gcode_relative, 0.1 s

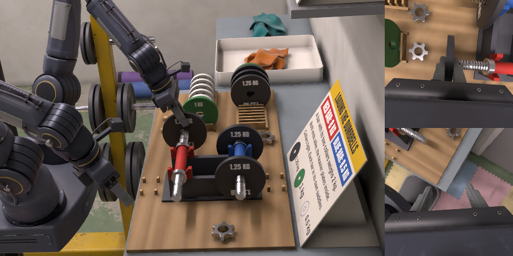R 328 -318 1072, 36 25 -90, 57 -82 0, 69. L 431 174 973, 43 1 -90, 1 -100 0, 13. Base. Camera 607 -1432 1853, -8 87 -49, 100 6 -7

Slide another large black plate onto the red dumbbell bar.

T2 G91 G1 X0.0 Y-10.1 Z-0.6 A0.0 B-0.2 C0.1 S6.9
